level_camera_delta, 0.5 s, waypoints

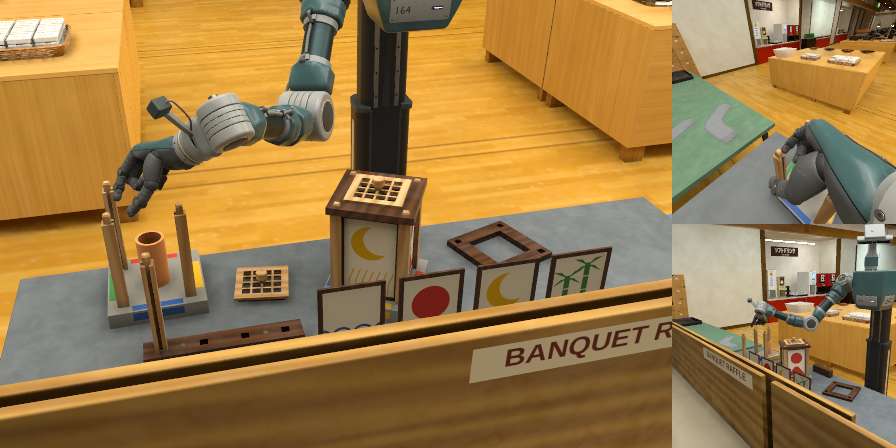R -343 546 987, -52 78 -35, -61 -5 79, 24, tips 15 20 124, 15 74 125, 7 44 74, -10 40 66, -21 39 59. Base. Camera 800, 0 51 86, 100 0 0

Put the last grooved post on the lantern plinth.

R523499473495432502499t500500500i501499500m500500500r500500500l500500500
